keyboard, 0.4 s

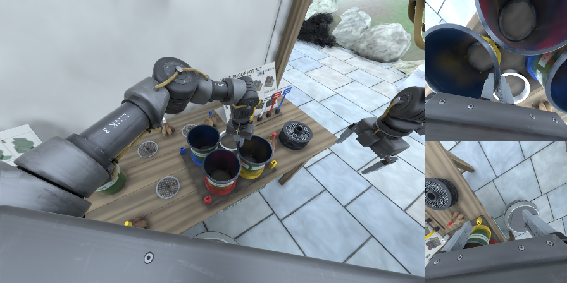R 465 436 273, 0 100 0, 20 0 -98, 110. L 124 585 430, 9 99 -5, -87 10 47, 11. Base. Camera 751, 0 80 60, 100 0 0

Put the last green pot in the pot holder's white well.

L> r8 z12
